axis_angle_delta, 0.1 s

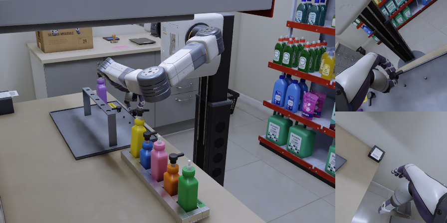R 492 -435 324, 0 0 -100, 100 0 0, 96, tips 15 -12 123, 21 106 124, 4 106 125, -13 107 122, -28 104 102. L 321 50 63, 0 0 -100, 98 18 0, 18, tips 15 -30 124, 23 -63 125, 6 -63 125, -10 -40 61, -21 -39 55. Base. Camera 792 1346 640, -40 -83 -39, -90 43 1

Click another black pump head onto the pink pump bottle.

right position: 0.0 0.1 0.1; rotation: -0.98 -0.22 0.02 0.1; thumb: 0.0 0.0 0.0
left position: -0.3 4.0 3.1; rotation: 0.00 0.00 1.00 10.5; gripper: 0.3; thumb: 0.2 -1.8 -0.7; index: -0.2 1.0 -0.3; middle: 0.0 0.9 -0.3; ring: 0.0 0.0 -0.2; little: 0.0 0.0 -0.1
base: 0.0 0.0 0.0
